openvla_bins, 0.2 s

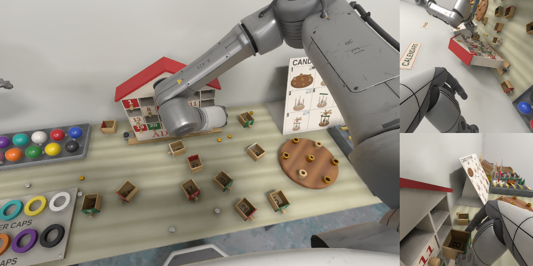R 34 -57 683, -10 4 99, 99 -13 10, 25, tips 14 22 134, 16 77 135, 7 49 68, -11 46 60. L -515 -109 476, -20 -1 98, -95 26 -19, 34, tips 13 -16 134, 16 -86 135, 7 -47 80, -11 -43 71. Base. Camera 659, 0 -60 -80

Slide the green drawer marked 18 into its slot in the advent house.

126 123 133 129 128 129 25 128 128 128 128 128 128 128 128 128 128 128 128 128 128 128 128 128 128 86 128 128 128 128 128 128 128 128 128 128 128 128 128 128 128
